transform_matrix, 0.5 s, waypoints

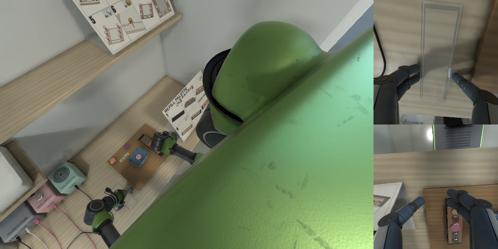R 332 -244 85, -1 2 -100, -3 100 2, 44, tips 0 -31 145, 12 30 147, -12 30 147. L 365 150 17, 1 1 -100, -1 -100 -1, 62, tips 0 40 145, 12 -39 146, -12 -39 147. Base. Camera 70 -52 969, 28 -38 -88, -80 -60 0
right matrix: -0.999 -0.032 -0.005 0.332 -0.032 0.999 0.017 -0.244 0.005 0.017 -1.000 0.085; gripper: 0.044; thumb: 0.000 -0.031 0.145; index: 0.012 0.030 0.147; middle: -0.012 0.030 0.147
left matrix: 1.000 -0.006 0.009 0.365 -0.007 -1.000 0.014 0.150 0.009 -0.014 -1.000 0.017; gripper: 0.062; thumb: 0.000 0.040 0.145; index: 0.012 -0.039 0.146; middle: -0.012 -0.039 0.147
base: 0.000 0.000 0.000

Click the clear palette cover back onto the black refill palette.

right thumb: 0.000 -0.032 0.145; index: 0.012 0.029 0.147
left matrix: 1.000 -0.006 0.010 0.365 -0.007 -1.000 0.025 0.150 0.010 -0.025 -1.000 0.015; gripper: 0.039; thumb: 0.000 0.035 0.146; index: 0.012 -0.032 0.146; middle: -0.012 -0.030 0.147
